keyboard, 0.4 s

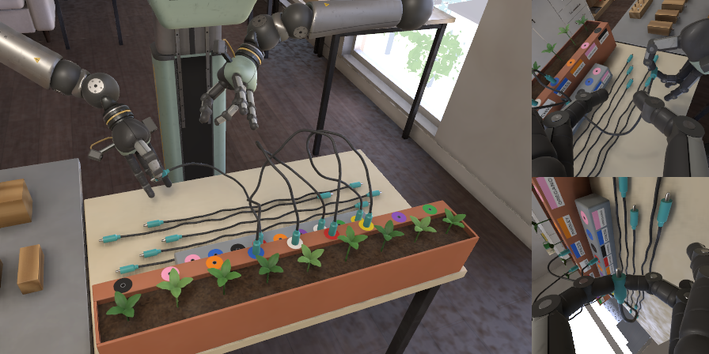R -189 603 690, 60 58 -55, -23 78 58, 7, tips 0 -14 128, 23 78 145, 0 10 129, -23 78 145. L -79 477 756, -42 51 -75, -72 32 62, 27, tips 0 24 145, 23 -102 129, 0 -21 146, -23 -99 132. Base. Camera 711, 4 64 77, 100 -7 0

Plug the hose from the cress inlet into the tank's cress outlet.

R> d17 r25 s15 k16 q11 l9 x7 L> a35 f12 s16 i2 q11 j11
